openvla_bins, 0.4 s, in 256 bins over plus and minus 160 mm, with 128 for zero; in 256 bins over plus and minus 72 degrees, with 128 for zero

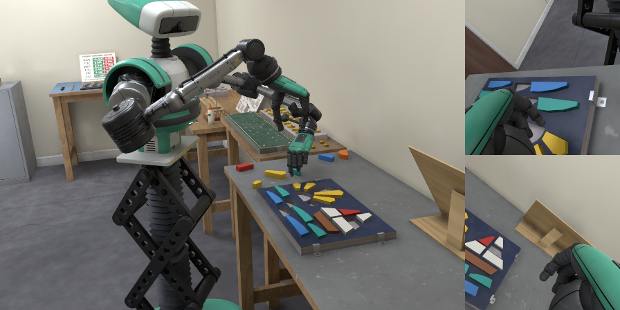R 150 -77 1153, 6 95 32, 97 -13 20, 27, tips 15 18 125, 15 76 126, 7 44 74, -10 40 66, -21 39 60. L 229 56 1659, 3 95 30, 53 -27 80, 25, tips 15 -19 125, 15 -75 126, 7 -44 74, -10 -41 66, -22 -39 60. Base. Camera 1522, -5 -95 -32

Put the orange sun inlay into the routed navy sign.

128 128 128 128 128 128 72 128 128 128 128 128 128 128 128 128 128 128 128 128 128 128 177 105 193 125 79 111 84 128 128 128 128 128 128 128 128 128 128 128 128 128 128 128 128 128 128
